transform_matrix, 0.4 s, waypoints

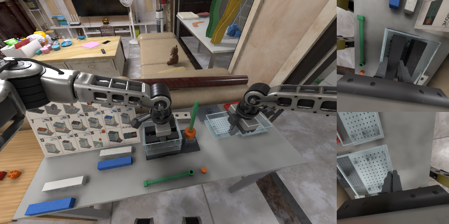R 415 -288 854, 0 0 -100, -98 -20 0, 3. L 386 16 876, 0 0 -100, 99 16 0, 28. Base. Camera 119 -2 1314, 68 -2 -74, -3 -100 0
right matrix: 0.201 -0.980 0.002 0.415 -0.980 -0.201 0.002 -0.288 -0.002 -0.003 -1.000 0.854; gripper: 0.003
left matrix: -0.163 0.987 0.000 0.386 0.987 0.163 -0.001 0.016 -0.001 0.000 -1.000 0.876; gripper: 0.028
base: 0.000 0.000 0.000

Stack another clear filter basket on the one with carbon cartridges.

right matrix: 0.200 -0.980 0.000 0.415 -0.980 -0.200 -0.004 -0.288 0.003 0.001 -1.000 0.867; gripper: 0.000
left matrix: -0.165 0.986 0.003 0.386 0.986 0.165 0.004 0.016 0.004 0.003 -1.000 0.874; gripper: 0.000
